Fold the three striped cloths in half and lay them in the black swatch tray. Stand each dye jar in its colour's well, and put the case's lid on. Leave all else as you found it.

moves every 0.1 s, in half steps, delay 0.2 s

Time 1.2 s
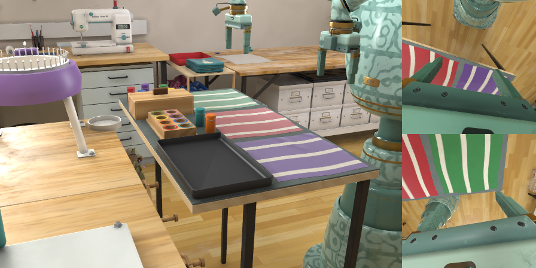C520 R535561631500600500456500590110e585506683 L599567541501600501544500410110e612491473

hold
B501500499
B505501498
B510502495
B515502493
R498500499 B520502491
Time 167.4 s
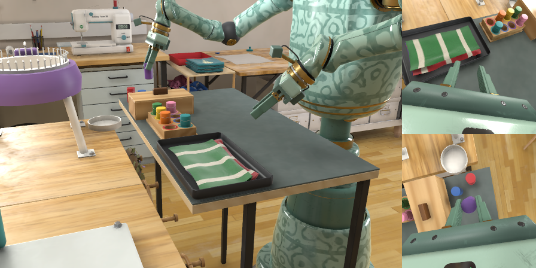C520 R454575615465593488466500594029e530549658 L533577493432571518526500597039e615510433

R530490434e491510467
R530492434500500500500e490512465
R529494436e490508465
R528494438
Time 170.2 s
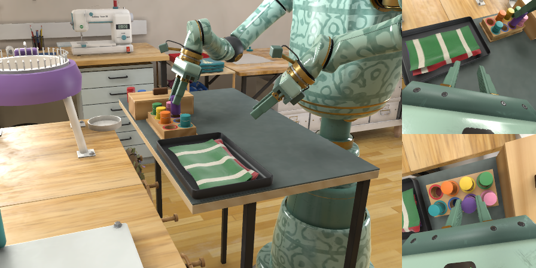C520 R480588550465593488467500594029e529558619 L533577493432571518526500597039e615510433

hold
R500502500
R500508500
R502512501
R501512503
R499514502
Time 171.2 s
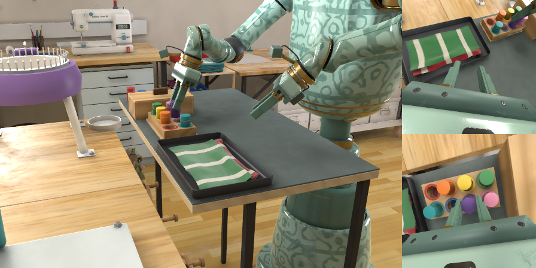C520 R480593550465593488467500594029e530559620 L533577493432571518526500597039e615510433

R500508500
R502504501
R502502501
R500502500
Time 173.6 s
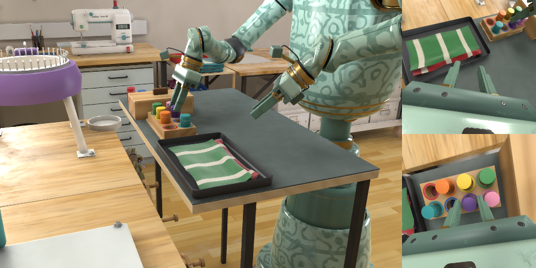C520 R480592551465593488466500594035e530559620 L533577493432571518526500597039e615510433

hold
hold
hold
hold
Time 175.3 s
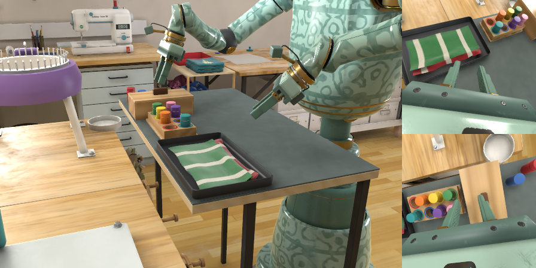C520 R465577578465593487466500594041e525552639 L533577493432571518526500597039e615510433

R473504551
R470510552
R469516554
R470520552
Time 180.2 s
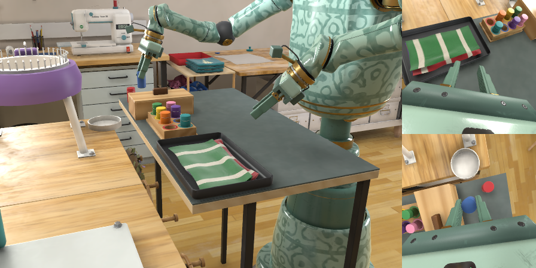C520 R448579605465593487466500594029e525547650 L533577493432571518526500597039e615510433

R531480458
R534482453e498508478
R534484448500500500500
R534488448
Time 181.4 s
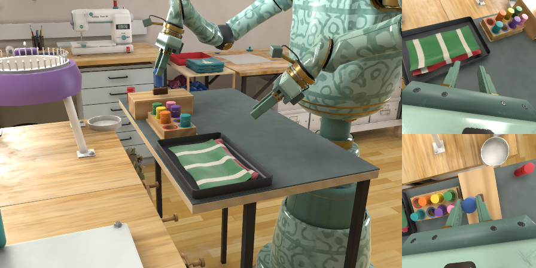C520 R467572573465593488467500594029e523550634 L533577493432571518526500597039e615510433

R532506435
R533508438e506512448
R532508440
R531508442
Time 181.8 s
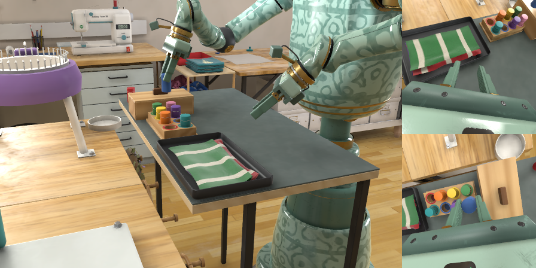C520 R474574559465593488467500594029e523552623 L533577493432571518526500597039e615510433

R526506446
R526510450
R521512459
R517512466
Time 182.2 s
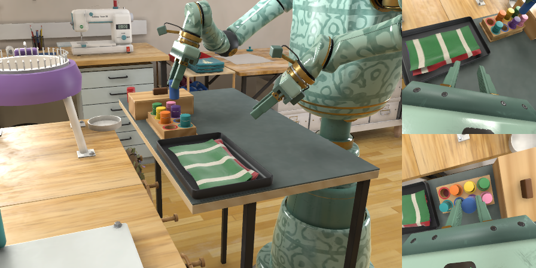C520 R480576547465593488467500594029e525552613 L533577493432571518526500597039e615510433

R513510477
R510512487
R503518495
R501522498
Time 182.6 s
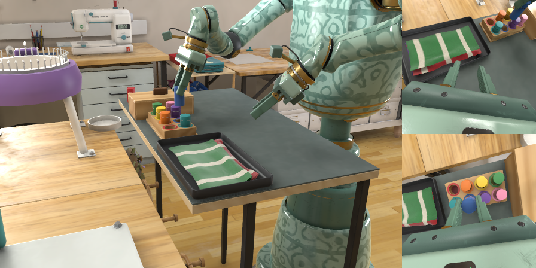C520 R483579540465593488467500594029e526553609 L533577493432571518526500597039e615510433

R500526500
R502530501
R502528501
R502522501
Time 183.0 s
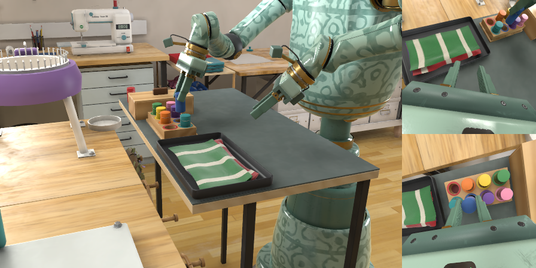C520 R483584539465593488467500594029e527555610 L533577493432571518526500597039e615510433

R499510502
R500502500
hold
hold
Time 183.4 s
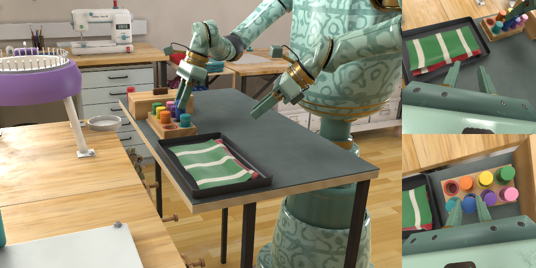C520 R484588540465593488467500594029e528556611 L533577493432571518526500597039e615510433

hold
hold
R502496501
hold
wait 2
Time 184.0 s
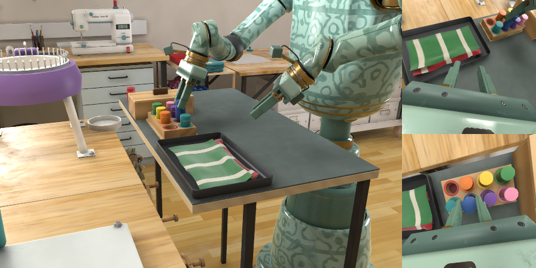C520 R484588539465593488467500594029e528556611 L533577493432571518526500597039e615510433

R499504502
R499510502
R500512500
R500512500
R502514501
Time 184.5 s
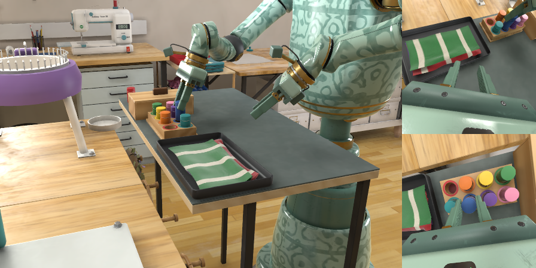C520 R483590540465593488467500594029e528556611 L533577493432571518526500597039e615510433

R502514501
R500514500
R500514500
R502514501
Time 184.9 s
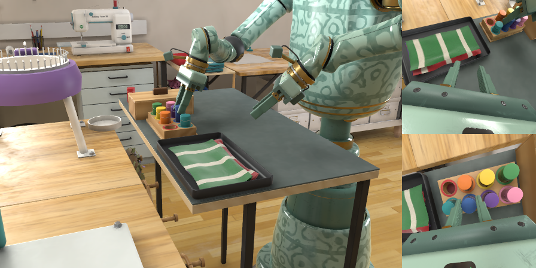C520 R483593540465593488467500594029e529557611 L533577493432571518526500597039e615510433

R502510501
R502506501
R500504500
R500502500
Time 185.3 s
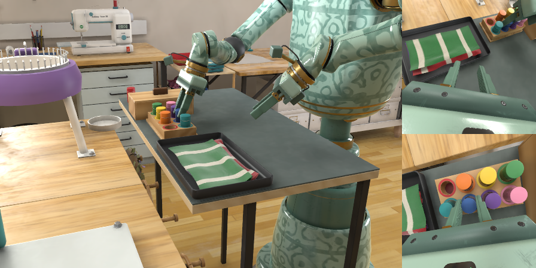C520 R484596540465593488467500594029e529557612 L533577493432571518526500597039e615510433

hold
hold
R500500500500500500510
R500500500500500500506
hold
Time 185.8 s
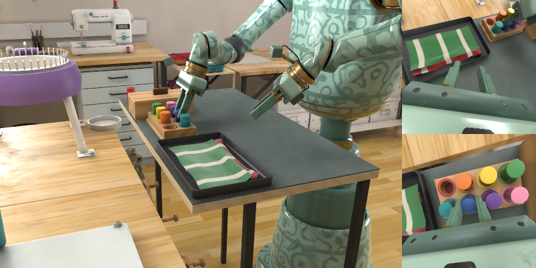C520 R483596540465593488467500594039e529557612 L533577493432571518526500597039e615510433

hold
hold
R502496501
R502488501
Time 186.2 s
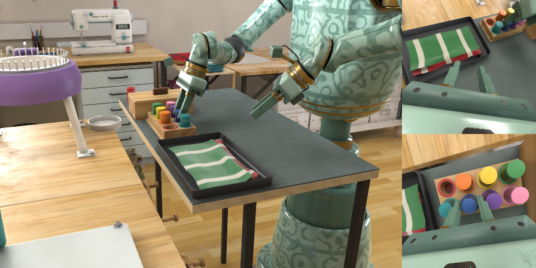C520 R483596540465593488467500594035e529557612 L533577493432571518526500597039e615510433

R502478501
R502468501
R503458502
R505462503
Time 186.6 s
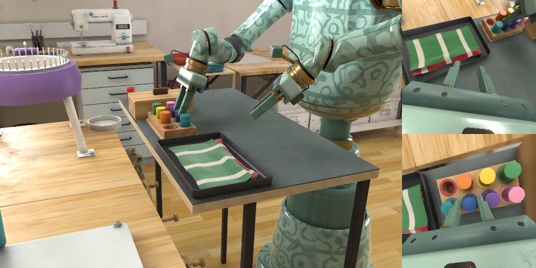C520 R484592540465593488466500594035e529557611 L533577493432571518526500597039e615510433

hold
R500496500
hold
hold
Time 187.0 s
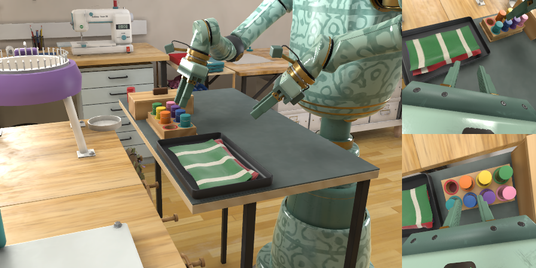C520 R484587540465593488467500594035e528556611 L533577493432571518526500597039e615510433

R493494512
R486488524
R481486533
R478486538500500500503
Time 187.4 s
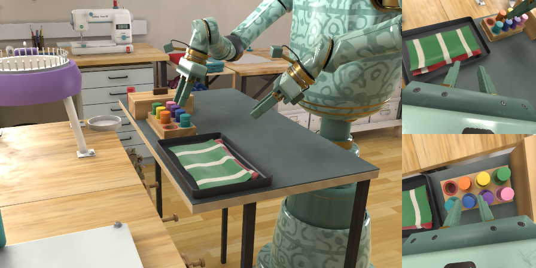C520 R483586542465593488467500594035e528556611 L533577493432571518526500597039e615510433

R476486542
R474486545
R471486550
R469486554
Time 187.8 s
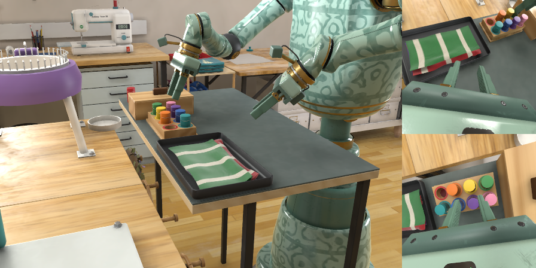C520 R477583551465593488466500594038e526555619 L533577493432571518526500597039e615510433

R467486555
R467486555
R466488556
R465488558
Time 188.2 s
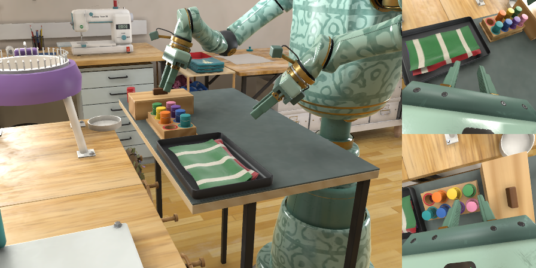C520 R470580563465593488466500594038e524553628 L533577493432571518526500597039e615510433

R468490556
R467492555500500500503
R469496551
R470496549
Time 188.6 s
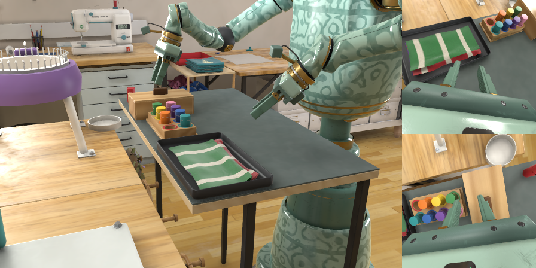C520 R463578575465593487466500594041e523550636 L533577493432571518526500597039e615510433

R471498550
R470502552
R468506553
R466508556
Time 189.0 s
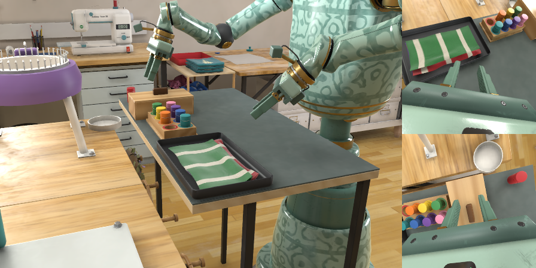C520 R456577586465593487466500594041e523548642 L533577493432571518526500597039e615510433

R467510557
R466512559
R466514556
R467516555
